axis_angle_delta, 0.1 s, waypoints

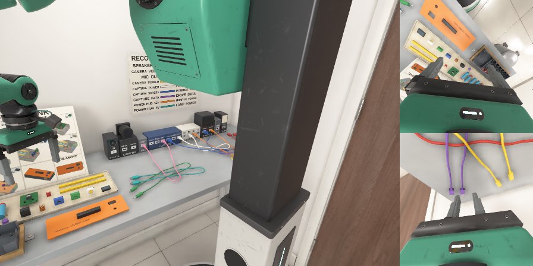R 227 -638 72, -20 -45 -87, 91 -41 0, 30. L 368 342 212, 0 0 -100, -41 91 0, 110. Base. Camera -291 397 548, 64 -66 -39, -70 -71 5

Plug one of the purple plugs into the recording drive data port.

right position: -2.8 -3.6 -0.3; rotation: 0.01 0.00 -1.00 9.4
left position: 0.1 0.0 0.0; rotation: -0.44 0.03 -0.90 0.6
base: 0.1 0.0 0.0
